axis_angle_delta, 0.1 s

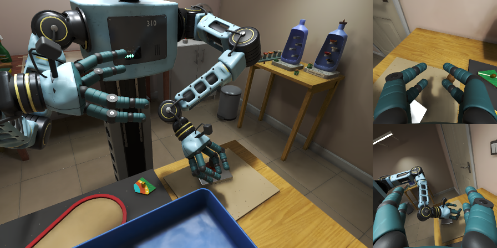R 431 -173 1221, 12 99 -7, 92 -13 -37, 112, tips 19 -66 131, 19 66 131, -19 66 131, -19 -66 131. L 503 30 937, 79 22 -57, 27 -96 -1, 29, tips 19 23 130, 19 -23 130, -19 -22 131, -19 22 131. Base. Camera 785 -304 1381, -66 50 -55, 58 81 5

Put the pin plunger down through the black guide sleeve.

right position: 0.0 0.0 0.0; rotation: -0.24 -0.96 0.14 0.1
left position: 3.0 -3.0 -0.3; rotation: -0.21 -0.69 -0.69 0.8; gripper: 3.2; thumb: 0.0 0.0 0.0; index: 0.0 -0.2 0.0; middle: 0.0 -0.2 0.0; ring: 0.0 0.2 0.0
